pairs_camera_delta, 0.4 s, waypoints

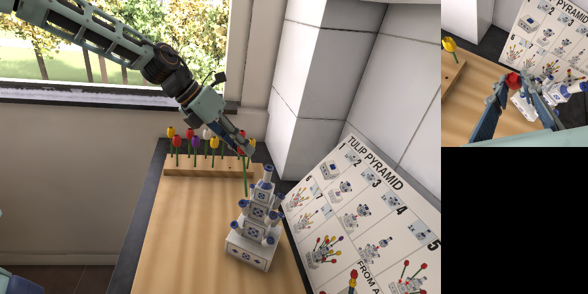R 57 3 633, 66 64 38, 51 -1 -86, 26. Base. Camera 1468, 8 -86 -51

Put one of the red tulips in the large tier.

position x=+2 y=+16 z=-2 rotation rx=-0.8 ry=+0.2 rz=+0.5 grip=-9
